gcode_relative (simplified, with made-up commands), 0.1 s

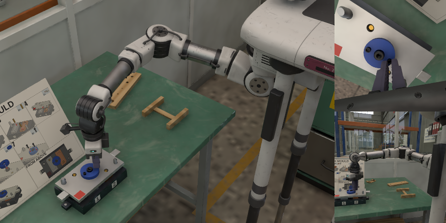R 537 486 889, 1 1 -100, 70 -71 0, 8. Base. Camera -254 1119 1935, 48 -60 -64, -78 -62 0

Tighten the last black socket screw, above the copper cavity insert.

G91 G1 X0.5 Y-0.4 Z0.0 A0.0 B-0.1 C5.4 S22.6
